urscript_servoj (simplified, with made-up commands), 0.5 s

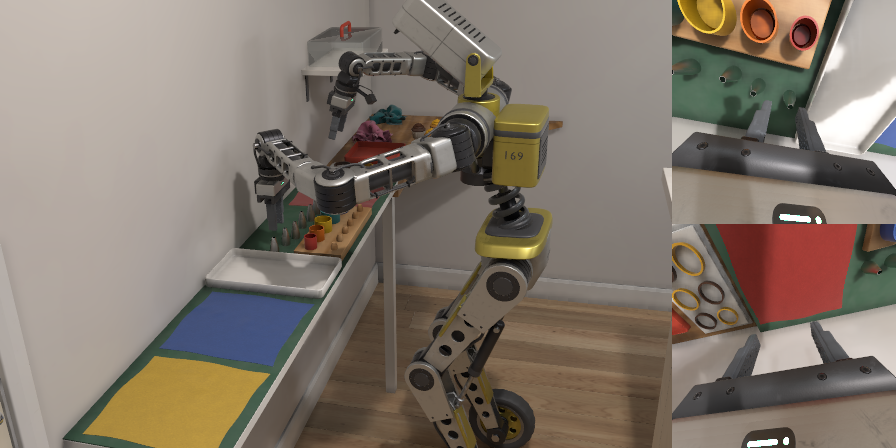R joints 101 45 -88 100 -93 88 -131, 504 -189 182, 27 2 -96, -10 100 0, 71. L joints 76 51 -72 92 81 -97 45, 485 275 84, 1 0 -100, -10 100 0, 35. Torso joints 385. Base. Camera -356 1864 856, 36 -84 -40, -93 -37 -4
right: servoj([1.7548, 0.7823, -1.5364, 1.7372, -1.6196, 1.5358, -2.2804])
right: rq_move(89)
left: servoj([1.3349, 0.8833, -1.2555, 1.5991, 1.4214, -1.6970, 0.7776])
left: rq_move(174)
set_torso([0.385])
set_base([0.000, 0.000, 0.0000])

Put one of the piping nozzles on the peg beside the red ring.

left: servoj([1.2519, 0.8876, -1.2765, 1.5493, 1.3740, -1.6076, 0.7239])
